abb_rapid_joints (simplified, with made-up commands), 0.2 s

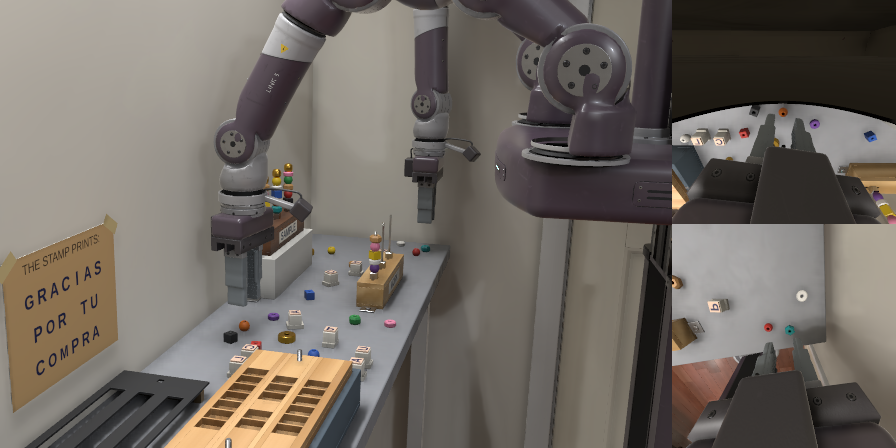R joints 38 42 12 129 -11 -3 -23, 276 -355 78, 0 2 -100, -8 -100 -2, 26. L joints -5 49 27 74 1 29 -10, 504 148 57, -1 -1 -100, -25 -97 1, 26. Torso joints 770. Base. Camera 183 1201 424, 17 -96 -23, -98 -18 2
T_ROB_R: MoveAbsJ [38.1,42.2,12.3,129.4,-11.0,-3.3,-22.8], v10, fine, tool0;
T_ROB_R: g_MoveTo 26.4;
T_ROB_L: MoveAbsJ [-5.0,49.1,27.2,74.5,0.8,29.4,-10.2], v10, fine, tool0;
T_ROB_L: g_MoveTo 26.4;
Set_torso [769.7];
Set_base [0.0,0.0,0.0];

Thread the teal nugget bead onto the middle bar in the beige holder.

T_ROB_R: MoveAbsJ [39.5,43.5,16.4,124.7,-4.9,-4.6,-30.1], v100, fine, tool0;
T_ROB_L: MoveAbsJ [-5.0,49.2,27.2,74.4,0.8,29.4,-10.2], v10, fine, tool0;
Set_base [-0.1,0.0,0.0];
